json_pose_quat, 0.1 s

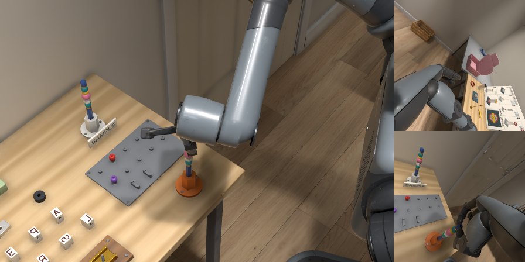R 461 17 154, 0 0 -100, 29 -96 0, 2, tips 16 32 107, 25 56 109, 6 44 69, -13 40 61. L 246 505 342, 95 -18 -27, -7 -92 39, 96, tips 17 13 122, 29 -106 123, 6 -107 125, -18 -107 121. Base. Camera 227 724 1099, 19 -60 -77, -95 -30 0
{"right": {"position": [0.461, 0.017, 0.154], "rotation": [0.001, 0.989, 0.148, -0.002], "gripper": 0.002, "thumb": [0.016, 0.032, 0.107], "index": [0.025, 0.056, 0.109], "middle": [0.006, 0.044, 0.069], "ring": [-0.013, 0.040, 0.061]}, "left": {"position": [0.246, 0.505, 0.342], "rotation": [0.180, 0.790, 0.089, 0.579], "gripper": 0.096, "thumb": [0.017, 0.013, 0.122], "index": [0.029, -0.106, 0.123], "middle": [0.006, -0.107, 0.125], "ring": [-0.018, -0.107, 0.121]}, "base": [0.000, 0.000, 0.000]}

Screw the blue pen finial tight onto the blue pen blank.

{"right": {"position": [0.461, 0.018, 0.154], "rotation": [-0.003, 0.987, 0.161, -0.002], "gripper": 0.004, "thumb": [0.016, 0.030, 0.107], "index": [0.025, 0.058, 0.109]}}
